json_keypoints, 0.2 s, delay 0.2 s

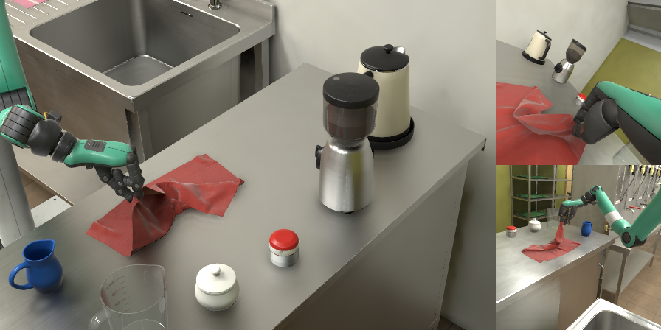R 711 -81 1033, 25 20 -95, 74 59 32, 0, tips 22 46 153, 27 64 155, 9 56 79. Camera 1729 -768 2027, -55 56 -61, 73 68 -4
{"arm": {"points": [681.4, -104.7, 1146.5, 703.6, -86.7, 1029.5, 718.5, -74.9, 1035.8], "thumb": [22.0, 45.9, 153.4], "index": [26.6, 64.4, 155.2], "middle": [8.7, 55.9, 78.6]}}

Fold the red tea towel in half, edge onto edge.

{"arm": {"points": [622.5, -155.4, 1117.0, 653.1, -123.5, 1005.0, 665.6, -110.7, 1013.8], "thumb": [22.8, 58.8, 149.6], "index": [28.0, 49.0, 150.2], "middle": [8.7, 56.4, 78.1]}}
